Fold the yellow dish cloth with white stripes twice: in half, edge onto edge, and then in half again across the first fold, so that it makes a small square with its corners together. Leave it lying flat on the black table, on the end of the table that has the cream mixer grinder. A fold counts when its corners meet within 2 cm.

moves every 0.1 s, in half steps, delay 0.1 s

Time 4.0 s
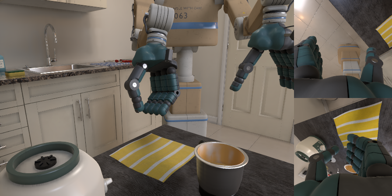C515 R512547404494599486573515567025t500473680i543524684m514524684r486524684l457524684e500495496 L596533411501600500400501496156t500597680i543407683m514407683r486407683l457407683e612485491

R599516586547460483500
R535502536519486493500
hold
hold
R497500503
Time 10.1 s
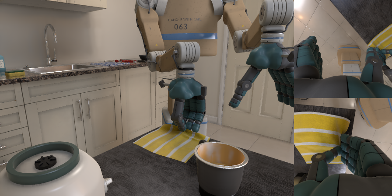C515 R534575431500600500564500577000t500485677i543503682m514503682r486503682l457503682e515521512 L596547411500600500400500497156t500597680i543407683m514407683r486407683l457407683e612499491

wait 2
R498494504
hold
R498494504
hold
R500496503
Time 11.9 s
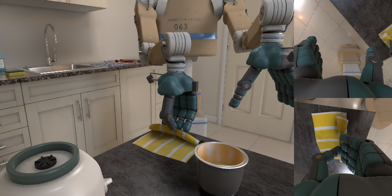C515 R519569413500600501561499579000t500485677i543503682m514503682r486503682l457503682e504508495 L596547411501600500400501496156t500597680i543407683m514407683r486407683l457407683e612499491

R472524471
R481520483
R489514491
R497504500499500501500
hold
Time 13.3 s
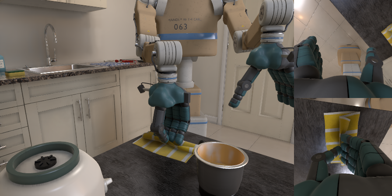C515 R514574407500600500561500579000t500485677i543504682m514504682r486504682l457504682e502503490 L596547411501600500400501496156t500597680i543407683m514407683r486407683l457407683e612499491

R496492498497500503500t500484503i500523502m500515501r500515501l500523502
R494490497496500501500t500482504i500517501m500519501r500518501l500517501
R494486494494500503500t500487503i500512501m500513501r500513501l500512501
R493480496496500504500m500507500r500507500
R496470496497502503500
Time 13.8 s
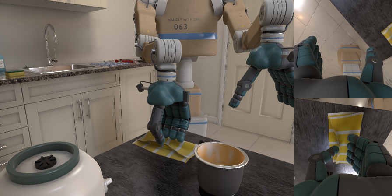C515 R513572405497600497561504579030t500471680i543526683m514526683r486526683l457526683e502504491 L596547411501600500400501496156t500597680i543407683m514407683r486407683l457407683e612499491

R496458498499514501500
R497450500500528500500t500499500
R501464504501546499500
R505484509501560499500
R508496512503570497500
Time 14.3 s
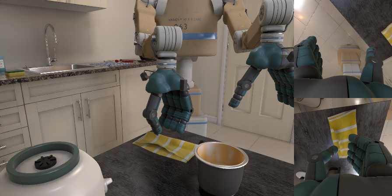C515 R512564405497600498584504555033t500469680i543527683m514527683r486527683l457527683e501502489 L596547411501600500400501496156t500597680i543407683m514407683r486407683l457407683e612499491

R511496512503578497500
R510494513501582499500
R510494513500584497500
R508496512500582497500
R507496513500576497500
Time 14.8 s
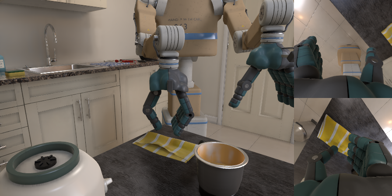C515 R515564407498600500598502481033t500469680i543528683m514528683r486528683l457528683e502502489 L596547411501600500400501496156t500597680i543407683m514407683r486407683l457407683e612499491

R508496512499566499500
R507496510499556499500
R504496507499542499500
R501496507500528500500
hold
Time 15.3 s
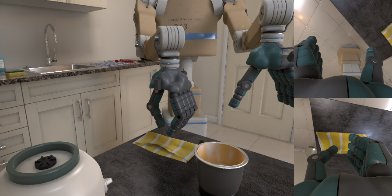C515 R516564408499600500578500437033t500469680i543528683m514528683r486528683l457528683e502504491 L596547411501600500400501496156t500597680i543407683m514407683r486407683l457407683e612499491

R501496504500502500500
hold
hold
R500516506500498500500
R501536504500496500500
R501546504500496500500
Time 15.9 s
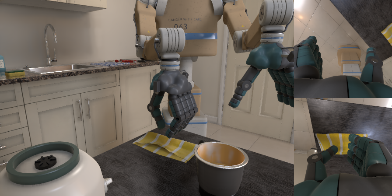C515 R516569408500600500579501439033t500469680i543528683m514528683r486528683l457528683e502504491 L596547411501600500400501496156t500597680i543407683m514407683r486407683l457407683e612499491

R500542503499496499500
R496534498
R492524494
R492516494
R494512500
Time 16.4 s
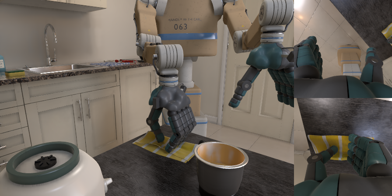C515 R515577406500600500580500440033t500469680i543527683m514527683r486527683l457527683e503502489 L596547411501600500400501496156t500597680i543407683m514407683r486407683l457407683e612499491

R498508504
R498508507500500500500
hold
hold
Rt500502500i500498500m500498500r500498500l500498500
Rt500504500i500496500m500496500r500496500l500496500
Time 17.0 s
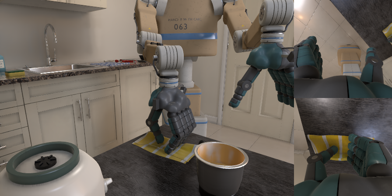C515 R515577406499600500580501440032t500469680i543527683m514527683r486527683l457527683e503500488 L596547411500600500400500497156t500597680i543407683m514407683r486407683l457407683e612499491

hold
R498508507i500496500m500496500r500496500l500496500
Rt500504500i500496500m500496500r500496500l500496500
Ri500496500m500496500r500496500l500496500
Ri500496500m500496500r500496500l500496500
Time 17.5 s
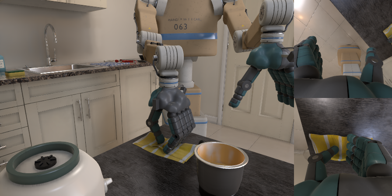C515 R515577406499600500580500440023t500473680i543521683m514521683r486521683l457521683e503500488 L596547411500600500400501497156t500597680i543407683m514407683r486407683l457407683e612499491

Rt500503500i500496500m500496500r500496500l500496500
Rt500503501i500496501m500496501r500496501l500496501
Ri500496501m500496501r500496501l500496501
Rt500503501i500496500m500496500r500496500l500496500
Rt500504501i500495500m500495500r500495500l500495500
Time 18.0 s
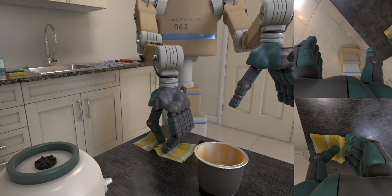C515 R515577406499600500580500440015t500475680i543516684m514516684r486516684l457516684e503500488 L596547411500600500400500496156t500597680i543407683m514407683r486407683l457407683e612499491

Rt500504500i500494500m500494500r500494500l500494500
Rt500499500
Ri500495500m500495500r500495500l500495500
Ri500495500m500495500r500495500l500495500
Ri500495500m500495500r500495500l500495500
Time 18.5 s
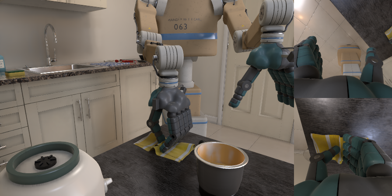C515 R515577405499600500580500440007t500476680i543509684m514509684r486509684l457509684e503500488 L596547411500600500400500496156t500597680i543407683m514407683r486407683l457407683e612499491

Ri500495500m500495500r500495500l500495500
Rt500504499i500499499m500499499r500499499l500499499
Rt500515495i500495497m500495497r500495497l500495497
Rt500525490i500492496m500492496r500492496l500492496
Rt500525489i500491496m500491496r500491496l500491496
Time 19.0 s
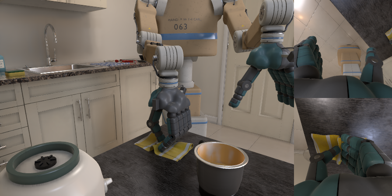C515 R515578406499600500580500440000t500482678i543503682m514503682r486503682l457503682e503500488 L596547411501600500400501496156t500597680i543407683m514407683r486407683l457407683e612499491

hold
Rm500492496r500492496
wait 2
R497484511
R495460513
R493438515
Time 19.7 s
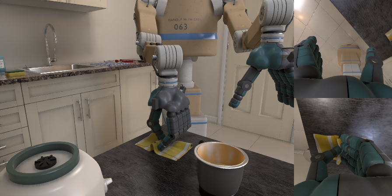C515 R514575406500600500580500440000t500482678i543503682m514503682r486503682l457503682e502502490 L596547411500600500400500497156t500597680i543407683m514407683r486407683l457407683e612499491

R487428524
R478428532
R469432540
R452448557
R440464568
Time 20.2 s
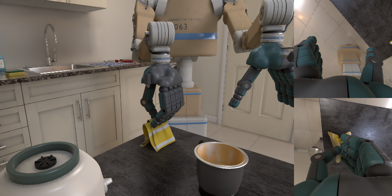C515 R507558415500600499580499440000t500482678i543503682m514503682r486503682l457503682e494511497 L596547411500600500400500497156t500597680i543407683m514407683r486407683l457407683e612499491

R445480564
R461488549
R480494528
hold
hold
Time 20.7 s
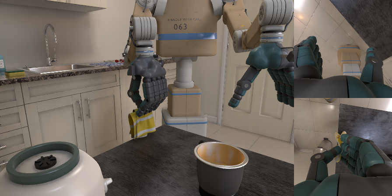C515 R498555426500600500580500440000t500482678i543503682m514503682r486503682l457503682e486516504 L596547411501600500400501497156t500597680i543407683m514407683r486407683l457407683e612499491

hold
hold
hold
hold
hold
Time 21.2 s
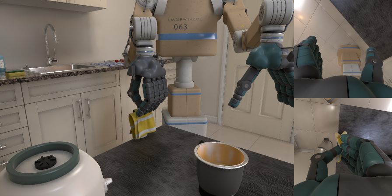C515 R498555426500600500580500440000t500482678i543503682m514503682r486503682l457503682e486516504 L596547411501600500400501497156t500597680i543407683m514407683r486407683l457407683e612499491

hold
hold
hold
hold
hold
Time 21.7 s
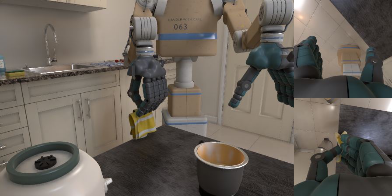C515 R498555426500600500580500440000t500482678i543503682m514503682r486503682l457503682e486516504 L596547411501600500400501497156t500597680i543407683m514407683r486407683l457407683e612499491

hold
Ri500492496
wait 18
R504498502
R513502493
R526506484
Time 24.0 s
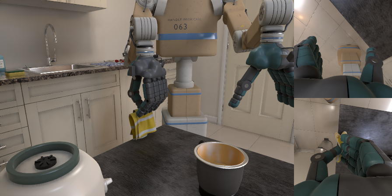C515 R499556425500600500580500440000t500482678i543503682m514503682r486503682l457503682e487516503 L596547411501600500400501496156t500597680i543407683m514407683r486407683l457407683e612499491

R542508474
R553510466
R556512463
R557516462
R555522464
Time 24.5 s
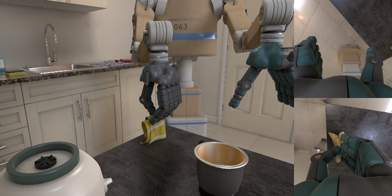C515 R512560415500600501580501440000t500482678i543503682m514503682r486503682l457503682e498509495 L596547411501600500400501496156t500597680i543407683m514407683r486407683l457407683e612499491

R550528466
R546536470
R543538473
R536536480
R526530486
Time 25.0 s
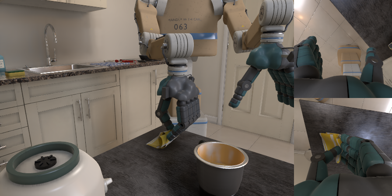C515 R524571406499600501580501440000t500482678i543503682m514503682r486503682l457503682e508499487 L596547411501600500400501496156t500597680i543407683m514407683r486407683l457407683e612499491

R513516496
hold
hold
hold
hold
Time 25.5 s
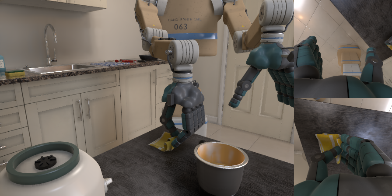C515 R525574404500600500580500440000t500482678i543503682m514503682r486503682l457503682e509497486 L596547411501600500400501496156t500597680i543407683m514407683r486407683l457407683e612499491

hold
Rt500518492i500495497m500495497r500495497l500495497
Rt500503498i500509501m500509501r500509501l500509501
Rt500487502i500519501m500519501r500519501l500519501
Rt500480503i500524502m500524502r500524502l500524502
Rt500479503i500519501m500520501r500520501l500519501
Rt500486502i500516501m500516501r500516501l500516501
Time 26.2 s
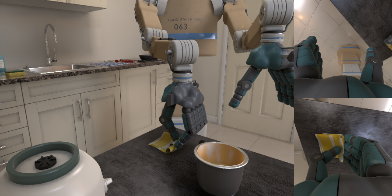C515 R525574404500600500580500440023t500474679i543522683m514522683r486522683l457522683e509497486 L596547411501600500400501496156t500597680i543407683m514407683r486407683l457407683e612499491

Ri500509500l500509500
hold
hold
hold
R503488506
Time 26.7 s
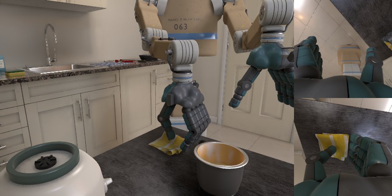C515 R525574404500600500580500440044t500464680i543534684m514534684r486534684l457534684e509497486 L596547411501600500400501496156t500597680i543407683m514407683r486407683l457407683e612499491

R507476502
R510456502
R513438505
R510426513
R507416524
